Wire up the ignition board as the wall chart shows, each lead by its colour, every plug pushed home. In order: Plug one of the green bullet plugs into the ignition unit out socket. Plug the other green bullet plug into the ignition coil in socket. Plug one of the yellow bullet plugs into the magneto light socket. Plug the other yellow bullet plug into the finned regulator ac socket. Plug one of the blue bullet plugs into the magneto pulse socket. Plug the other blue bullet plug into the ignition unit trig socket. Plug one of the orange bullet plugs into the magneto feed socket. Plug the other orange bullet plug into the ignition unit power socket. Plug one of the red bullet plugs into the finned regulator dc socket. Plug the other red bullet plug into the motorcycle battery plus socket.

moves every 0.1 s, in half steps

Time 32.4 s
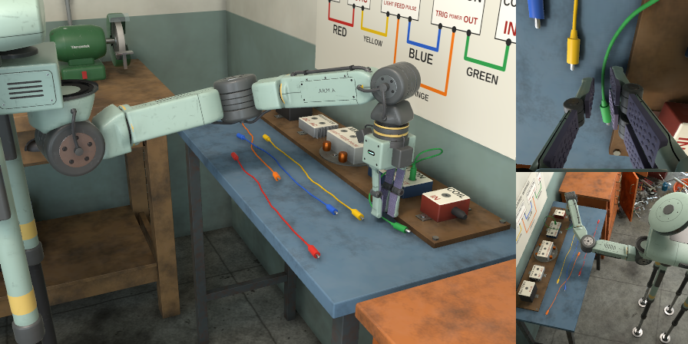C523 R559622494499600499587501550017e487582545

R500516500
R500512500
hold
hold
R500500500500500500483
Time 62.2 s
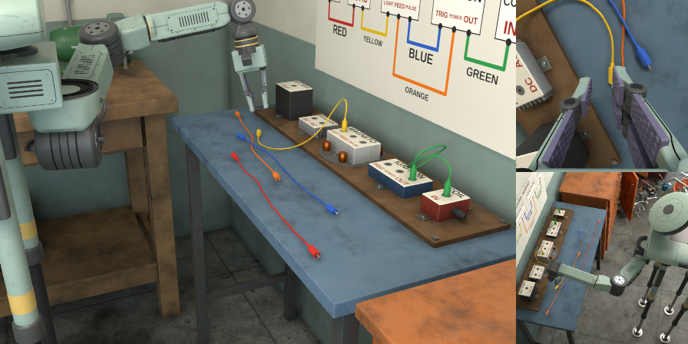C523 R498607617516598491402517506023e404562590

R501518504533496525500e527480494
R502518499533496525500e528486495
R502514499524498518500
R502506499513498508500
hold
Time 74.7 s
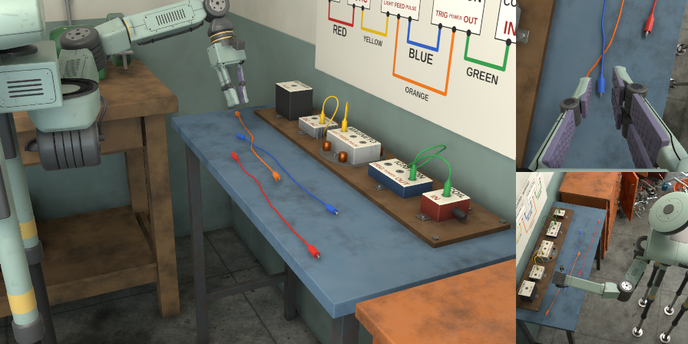C523 R485602612522592468417500445023e393565590

R506520498531504524500
R506520498531504524500
R505520496532502523500
R505520496534502521500e517484495
R505520496533500519500e518488497
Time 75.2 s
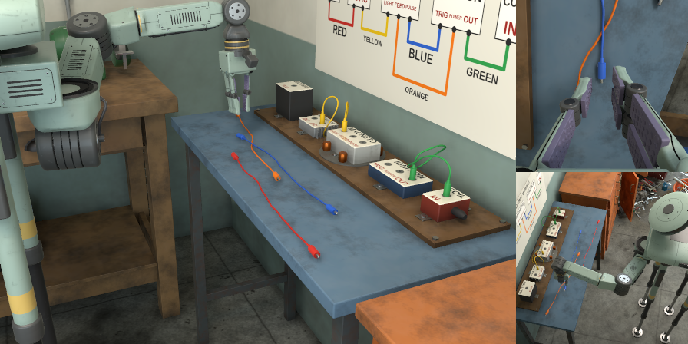C523 R486607611502600495415499447023e398557587

R503520497533500519500e519498500
R503514497528500514500e515502502
Re509506503
hold
R498500501500500500500
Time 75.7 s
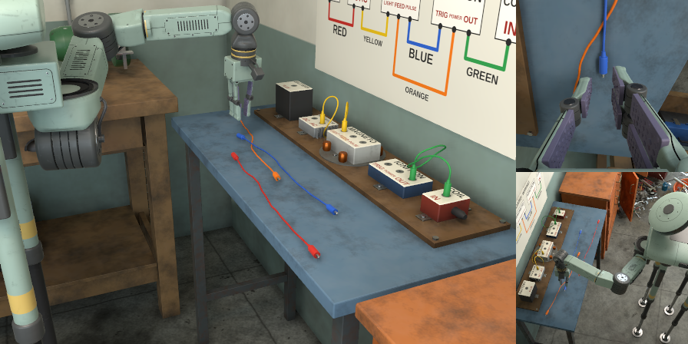C523 R486610611494599511415500447023e402557588

hold
hold
R504522492500500500496
R508546487
R510562484
R507558489
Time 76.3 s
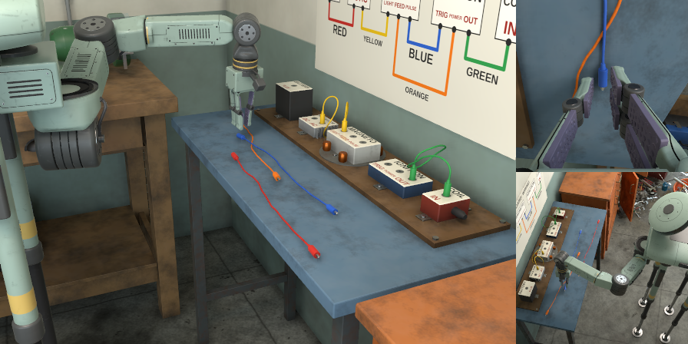C523 R487617609493599511415500447019e402560589

R505544494
R501530497
R500518500
R500510500
hold
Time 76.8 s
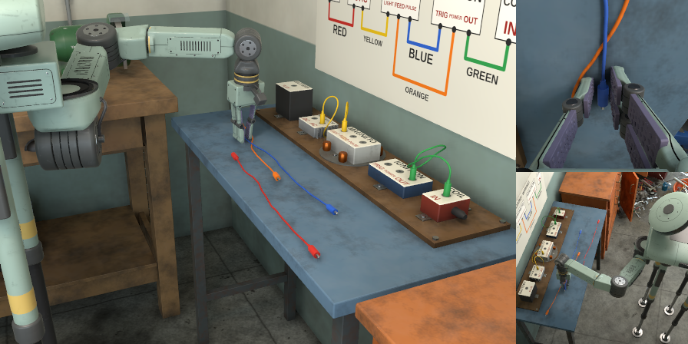C523 R488625608493599511415500447019e402563590

hold
R500502500500500500481
hold
hold
hold
hold
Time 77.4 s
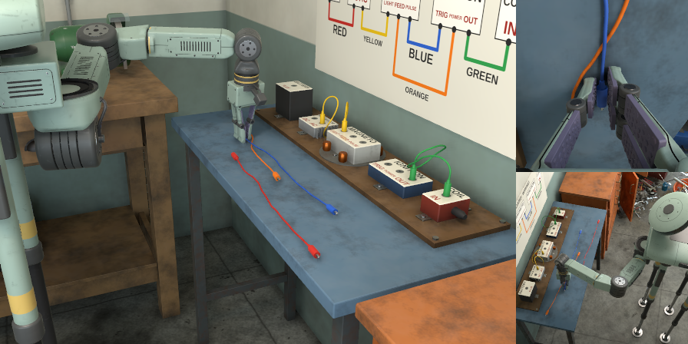C523 R488625608493599511415500447012e402563590

hold
hold
hold
R500486500
R500462500
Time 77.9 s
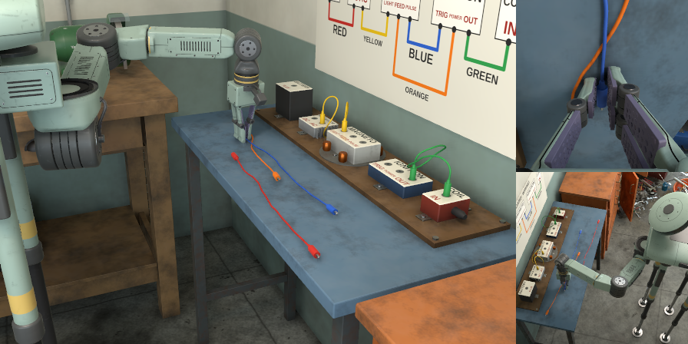C523 R488624608493599511415500447012e402563590

R500456500
R500474500
hold
hold
hold
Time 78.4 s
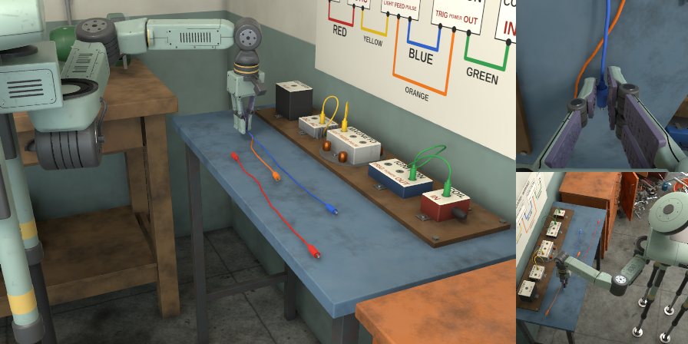C523 R488618608493599511415500447012e402560589

R498492501485502492500
R499484503472506484500
R497478505466508479500
R499478503467510481500
R502478499465508482500
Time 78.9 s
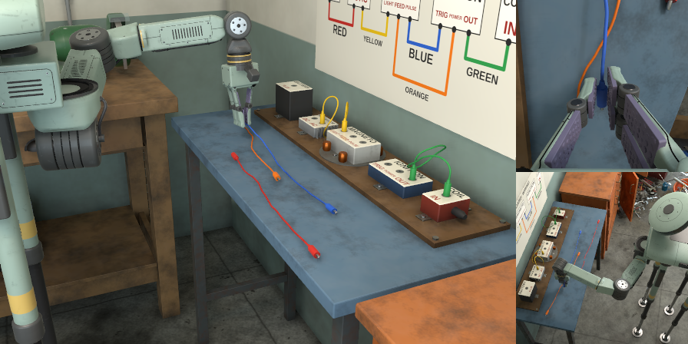C523 R488614608506599489413500451012e398567591

R502478499464506480500
R503478497464504480500
R503478497466504479500
R505478494466504479500
R506476494466502479500
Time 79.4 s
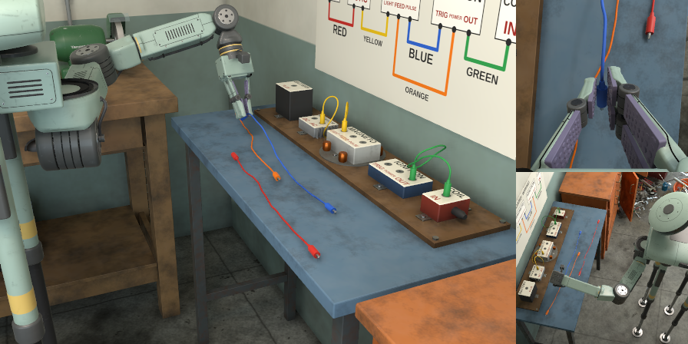C523 R489609607522588458411501455012e397577593

R508478493466502479500
R512478490466500479500
R512480490466498479500
R513478488466496479500
R515476487466496477500
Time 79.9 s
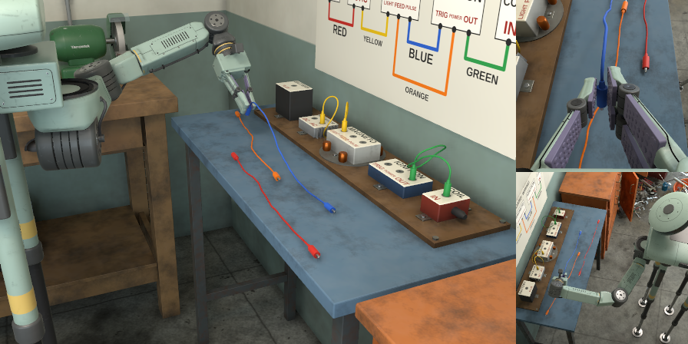C523 R491603605537567435411504454012e398587594

R516476485466496477500
R518478484466494479500
R519480481464490480500
R521480481464488480500
R521480481467488481500e485552492
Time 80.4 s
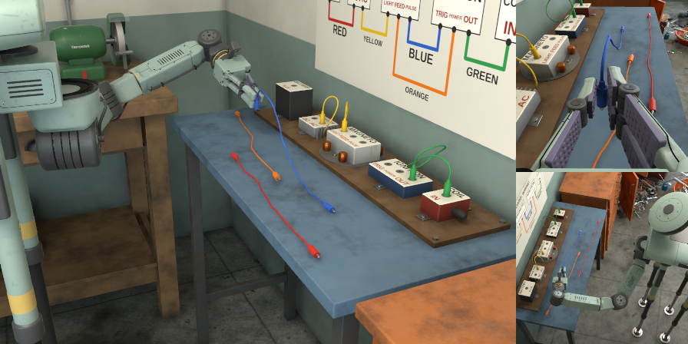C523 R496597600552536422416505446012e397601593

R524478478467486481500e482556489
R526480475469484480500e479560486
R527480473469484480500e480564483
R531482472469482480500
R534484468469480482500
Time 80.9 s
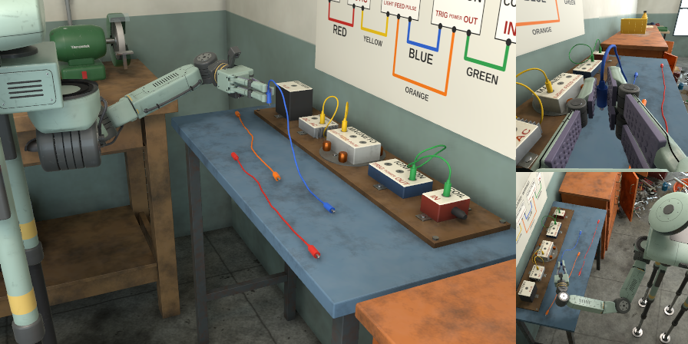C523 R503592594566504425425501434012e392616590

R540482467470476484500
R541484464472474486500
R546486460475472487500
R552490459477470488500
R562492456480466489500
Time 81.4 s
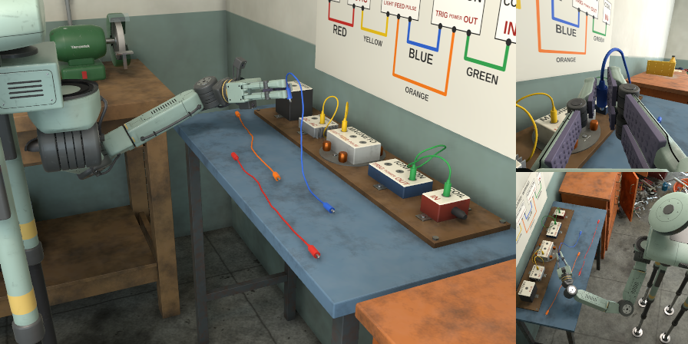C523 R515588584580479444441492419012e389633582

R569496453486462494500
R575502452492460500500e498498501
R579510452500462506500e499452525
R583520457506464513500
R579528465512468519500
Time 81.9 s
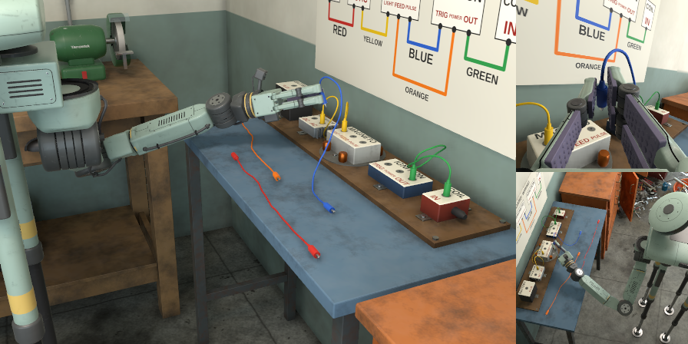C523 R535589572594477474471487405012e390628585

R575534470515472522500e539314563
R571538478517476528500e555298548
R569544485516480533500
R566546490516482537500
R561546494514484538500
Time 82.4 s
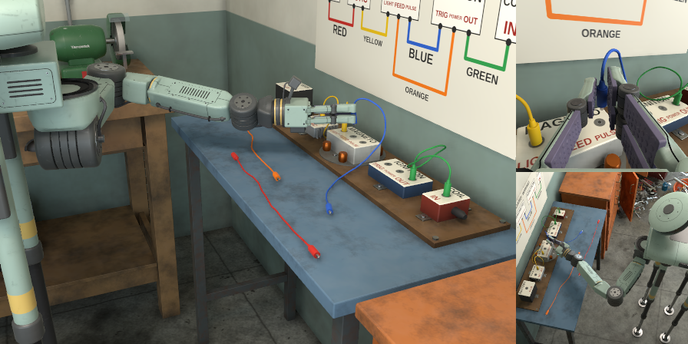C523 R552599566600502492492496400012e405583594

R541528498510488526500
hold
hold
hold
R500506500
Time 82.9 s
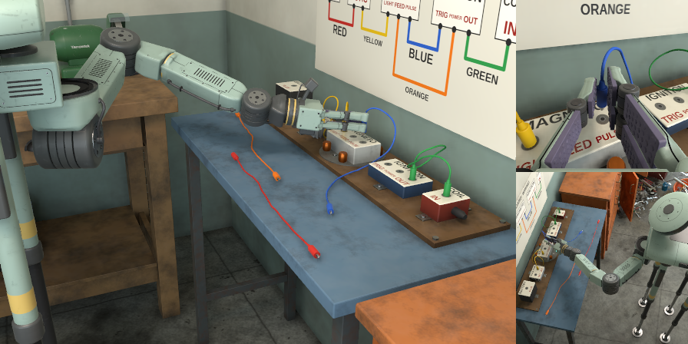C523 R557603566599514498498500400012e414566591

R499512498501500502500
R499518498
R499518498
R500520500
R500520500
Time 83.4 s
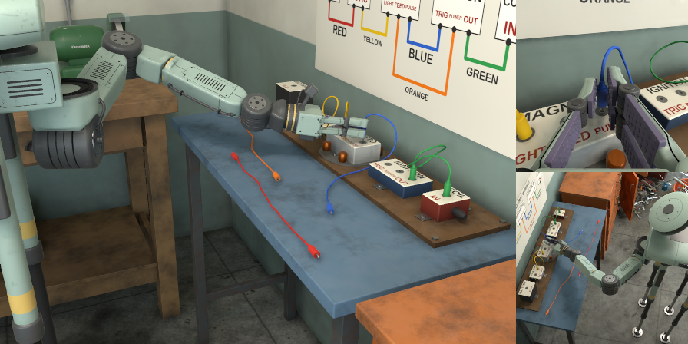C523 R557607565599514498498500400012e415569591

R500522500501500502500
R500526500500500506500
R500534500499500509500
R500538500499500509500
R500532500
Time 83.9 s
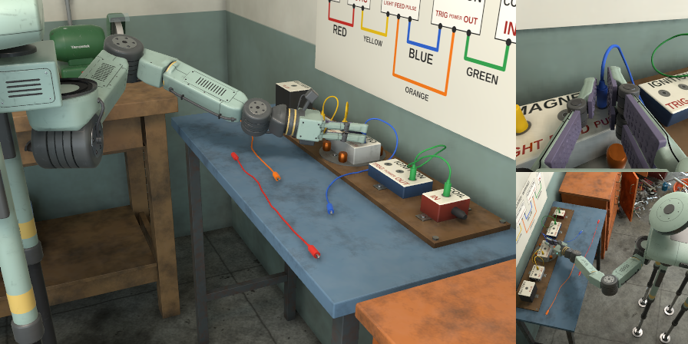C523 R557609565599514499498500400012e416571592

R500528500
R500514500500502506500
R498498501499502503500
R498494501498500501500
hold
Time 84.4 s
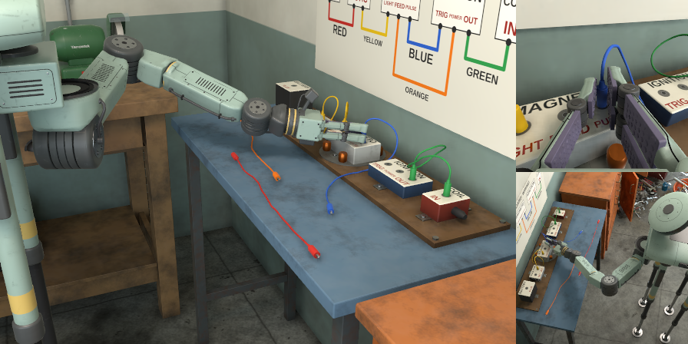C523 R558609565599515498498499400012e415571592

hold
R498494501502500499511
hold
hold
hold
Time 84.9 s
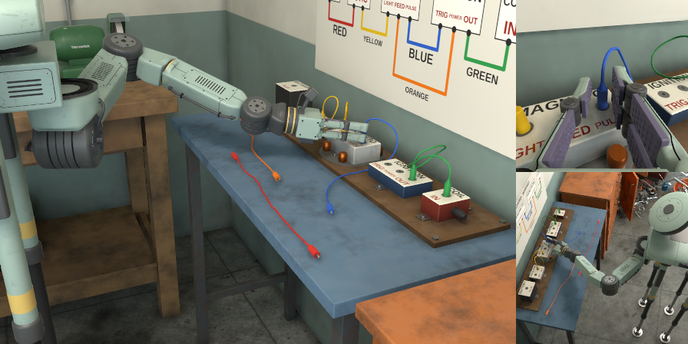C523 R557608565599515498498500400023e415570592

R497500499
R481496500
R465492501497498499500
R458490500490490495500
R464488499481480491500
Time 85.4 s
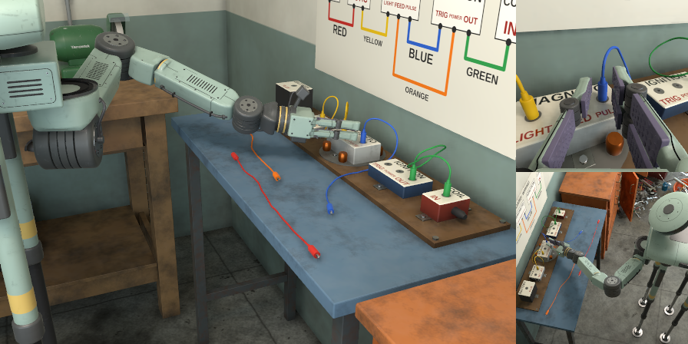C523 R551607565599513501501497400023e409569592

R468488497476474489500e488506502
R467488496474470489500
R467486496474470491500
R470486492475470493500
R472486492476472497500
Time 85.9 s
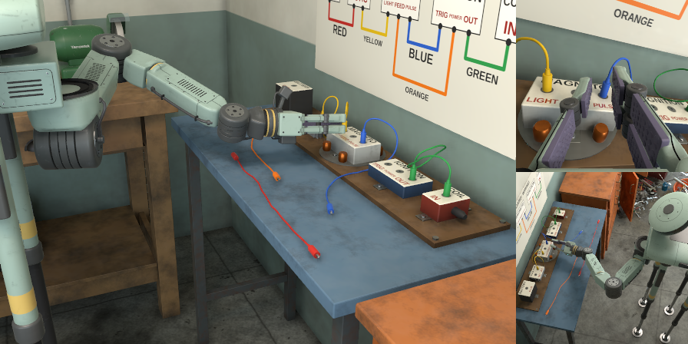C523 R543603564597508523525474407023e408570592

R474486489475472499500
R474486489473472502500
R474486485471470503500
R478486484473472506500
R481486481474474510500
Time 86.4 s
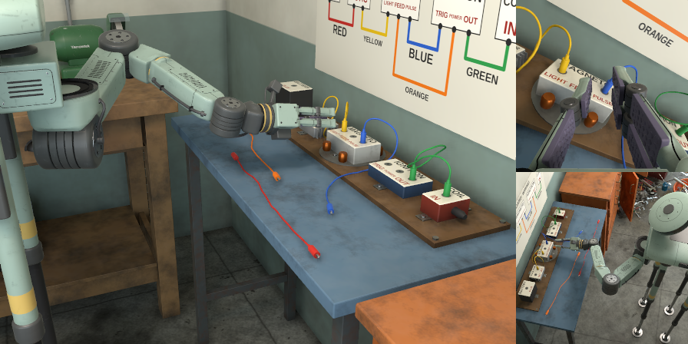C523 R536600561588518544547455424023e415567591

R485484479473476513500
R486486475471478513500
R490488474469480516500
R492490473470480518500
R492490469471482520500
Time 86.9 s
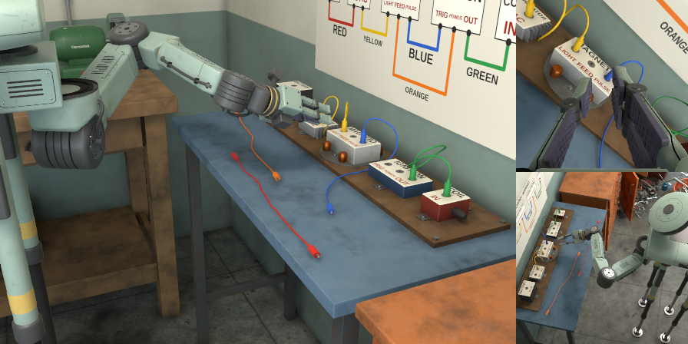C523 R533596555574542552567446449023e424562588

R494490466471486520500
R495492464469488520500e534488487
R499494463467490521500e534492487
R500496460469492520500e536496487
R503498457469494522500
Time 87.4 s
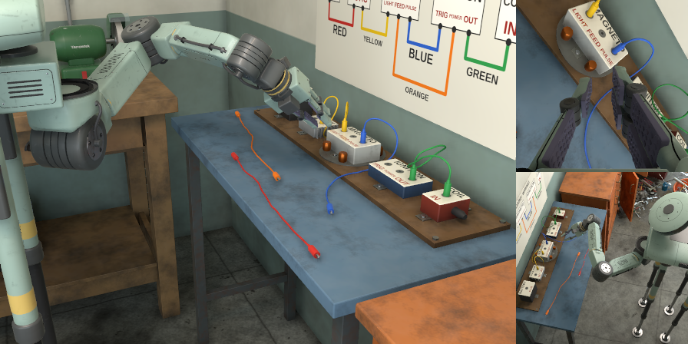C523 R531594546559568544581448471023e433559585

R504500453467494523500
R504504451467496521500
R505506448467498521500
R507508443467498521500
R509512434467500521500e547516483
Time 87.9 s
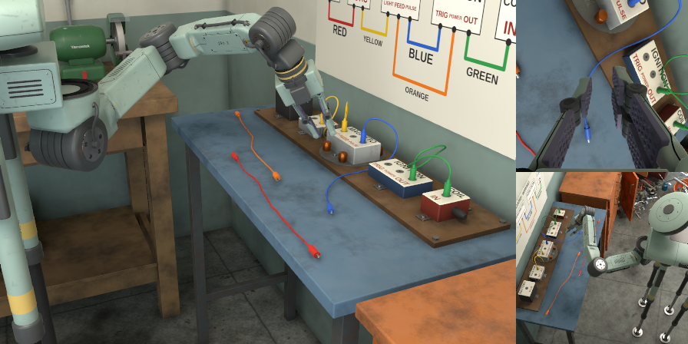C523 R533595532542588523591459488023e445563581

R508518431467500521500e547518481
R507526422467502523500e554524477
R507534416470502526500e561528473
R506540419475502529500
R505544427478500532500
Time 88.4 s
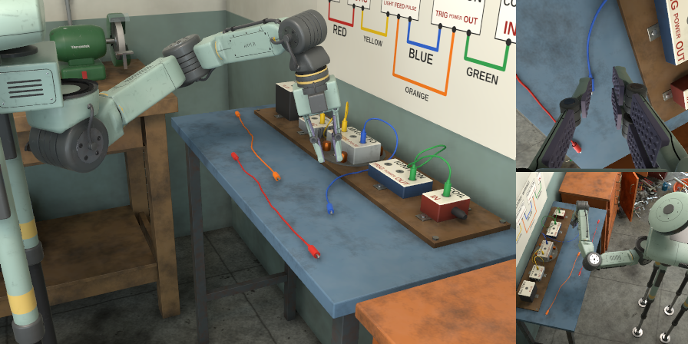C523 R534602512521598498598478496023e459568575

R504544451483500534500
R502540474487498533500
R501524489492498521500
hold
hold
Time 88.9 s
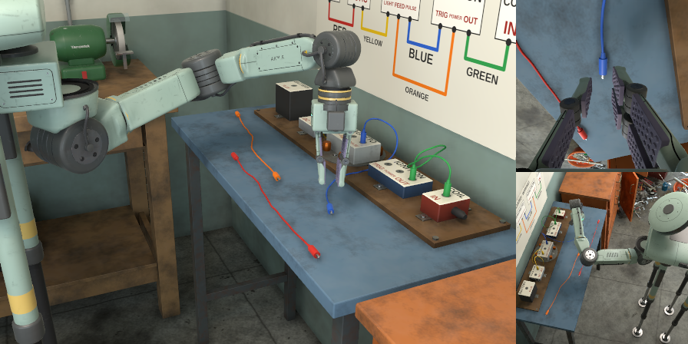C523 R535610505499599488600500498023e468574568

R500500500500500500500
hold
R501504502
R500522508e494502506
R501542516502500499500e491514511
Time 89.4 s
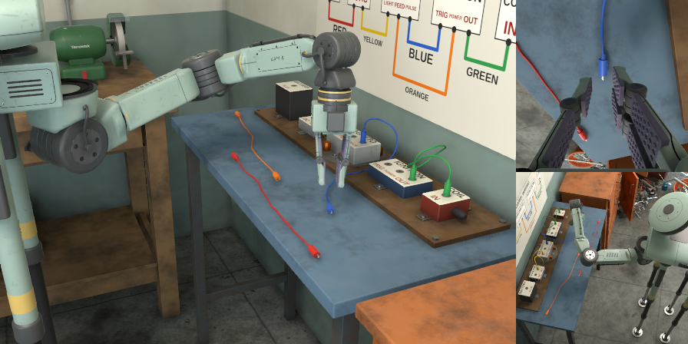C523 R535612506499599488600500498023e468575569

R501556516504500499500e492526513
R501556510504500499500e495526510
R500544506
R499530503
R500518500
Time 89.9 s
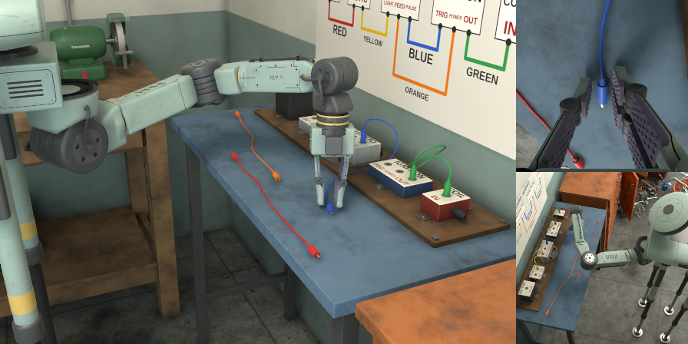C523 R535624508500600490600500498023e467580571

R500510500
hold
R500500500
R500500500500500500477
hold
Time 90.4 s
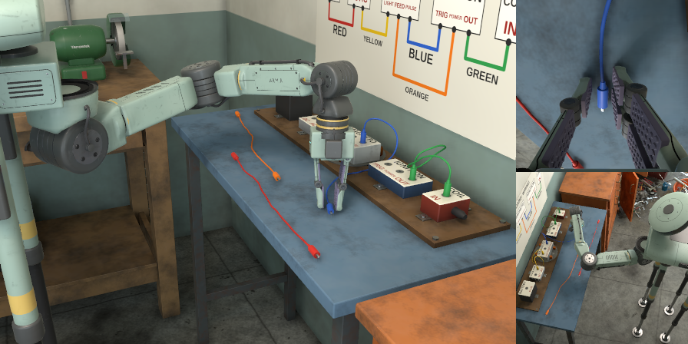C523 R535625508500600490600500498021e467581571

hold
hold
hold
hold
hold
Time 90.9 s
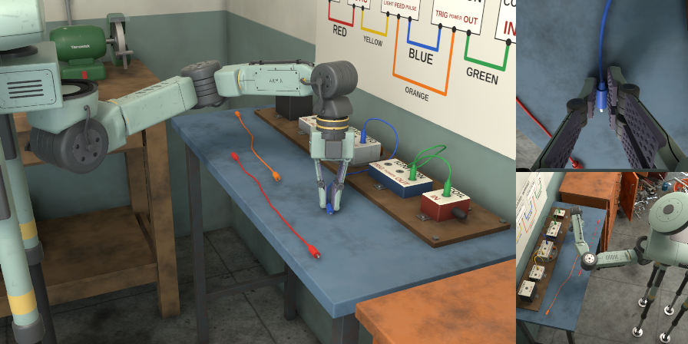C523 R535625508500600490600500498012e467581571

hold
R500496500
R500474500
R500454500
R499462498
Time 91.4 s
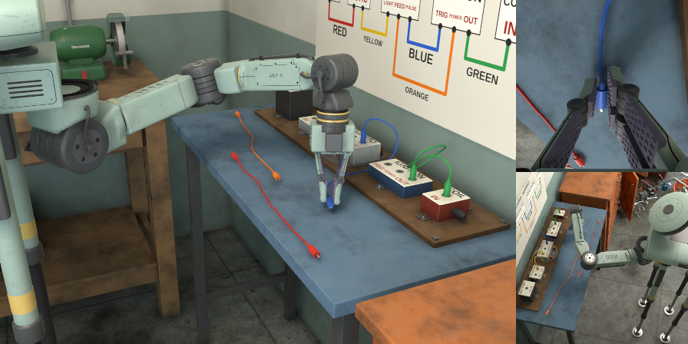C523 R535620508500600490600500498011e467579571

hold
hold
hold
R501480504508510491500e496478499
R504462507516522483500e493462498
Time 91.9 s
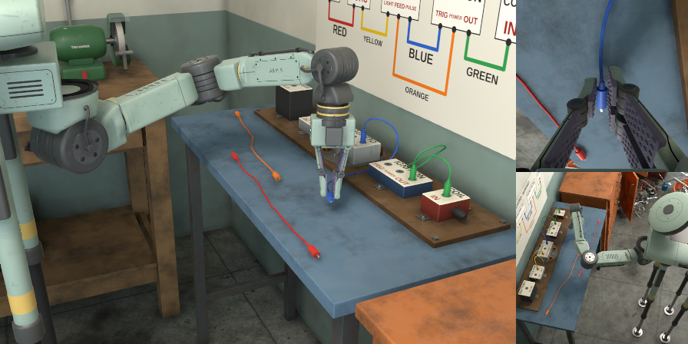C523 R535618508501600492600498496011e467577570

R505452511520528477500e489458499
R509458514520526477500e485468505
R513460521520526477500e483470505
R514460525520528477500e478472509
R515464529520526477500
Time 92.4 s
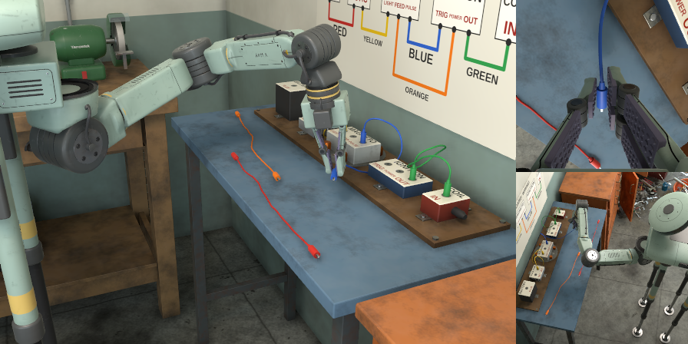C523 R537606513522597507594481470011e463568572

R520466529521526474500
R523470533521524474500
R523474533522524476500
R525476534524524476500
R527478533524522476500
